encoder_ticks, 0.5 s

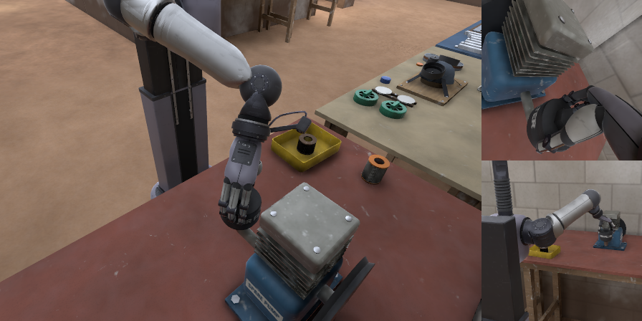R joints 120 35 38 72 86 68 -84, 619 -313 140, 0 0 -100, 48 -88 0, 68, tips 11 0 106, 19 79 107, 4 81 105, -11 79 102. Torso joints 769. Camera 841 -562 532, -52 54 -66, 69 72 5
3418,2446,2484,2871,3026,2823,1089,68,11,0,106,19,79,107,4,81,105,-11,79,102,769

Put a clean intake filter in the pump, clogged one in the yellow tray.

3376,2383,2490,2769,3088,2928,1197,52,19,44,100,17,57,108,4,64,104,-11,70,103,769
